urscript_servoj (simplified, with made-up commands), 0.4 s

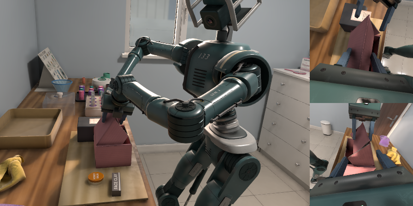R joints 101 58 -136 109 -158 -31 17, 427 -113 159, 17 94 -30, 88 -1 48, 86. L joints 75 36 -81 110 -99 60 -21, 440 -2 164, 13 -56 -82, -99 0 -16, 57. Torso joints 406. Base. Camera 534 935 545, -25 -92 -31, -97 24 7
right: servoj([1.7610, 1.0125, -2.3693, 1.9095, -2.7507, -0.5472, 0.2961])
right: rq_move(57)
left: servoj([1.3054, 0.6218, -1.4069, 1.9157, -1.7204, 1.0423, -0.3647])
left: rq_move(123)
set_torso([0.406])
set_base([0.000, 0.000, 0.0000])

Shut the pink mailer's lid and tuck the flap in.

right: servoj([1.7431, 1.1269, -2.4243, 1.9051, -2.6981, -0.6629, 0.3772])
right: rq_move(191)
left: servoj([1.2083, 0.6757, -1.4872, 2.1284, -2.2379, 0.9427, -0.1592])
set_base([0.000, 0.000, 0.0001])
